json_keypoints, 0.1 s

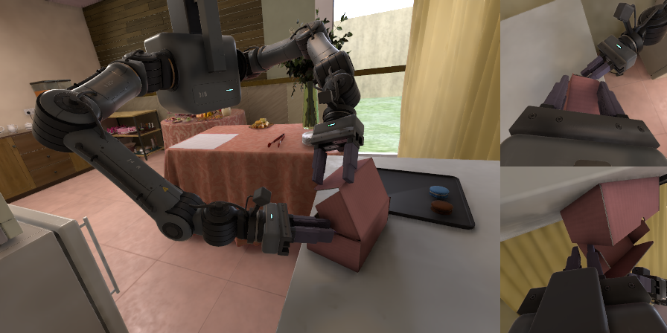R 638 -241 886, 75 64 -17, -62 77 14, 16. L 627 -185 979, 21 -68 -70, -96 1 -30, 55. Base. Camera 800 -592 1184, -65 66 -37, 74 67 -11
{"right": {"points": [547.8, -317.2, 906.7, 649.2, -254.6, 883.8, 626.9, -226.9, 888.8]}, "left": {"points": [601.4, -103.1, 1062.9, 591.3, -184.7, 967.9, 662.8, -185.1, 990.0]}, "base": [0.0, 0.0, 0.000]}

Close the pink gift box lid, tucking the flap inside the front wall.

{"right": {"points": [547.5, -316.7, 905.2, 648.9, -254.2, 882.0, 626.6, -226.5, 887.0]}, "left": {"points": [601.1, -103.6, 1043.9, 590.2, -185.2, 948.9, 661.7, -186.2, 971.0]}}
